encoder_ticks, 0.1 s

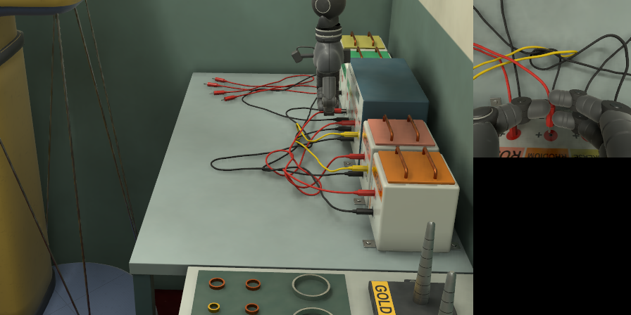R joints 83 34 -106 98 -71 -12 66, 754 -161 78, 5 -1 -100, 4 100 -1, 0, tips 0 -14 158, 15 5 160, -15 11 160. Torso joints 879. Base. Camera 605 -1704 682, -4 90 -43, 100 5 0
2996,2433,847,3168,1242,1916,2803,0,0,-14,158,15,5,160,-15,11,160,879,0,0,2048

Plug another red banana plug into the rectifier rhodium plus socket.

2995,2435,847,3169,1247,1910,2799,0,0,7,143,15,-14,148,-15,-6,149,879,0,0,2048
